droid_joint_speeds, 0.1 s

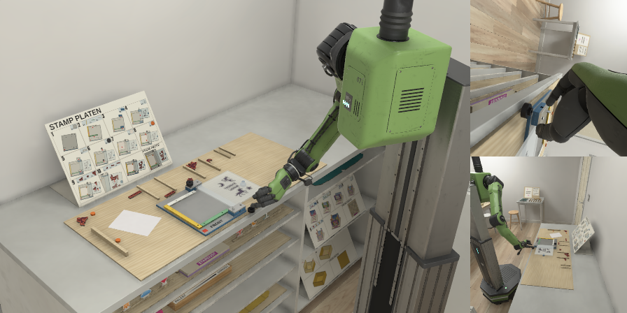R joints -44 35 66 46 -43, 183 -427 49, 75 -40 -53, 47 88 0, 20, tips 15 22 124, 15 71 125, 6 43 74, -9 40 66. Torso joints 900. Base. Camera 756 984 1067, -29 -82 -49, -95 33 2

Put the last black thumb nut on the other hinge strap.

[0.11, -0.06, -0.06, -0.17, 0.19, 0.79, 0.000, 0.000, 0.000, 0.000, 0.000, 0.000, 0.000, 0.000, 0.000, 0.000, 0.000, 0.000, 0.000, 0.000, 0.000, 0.00]
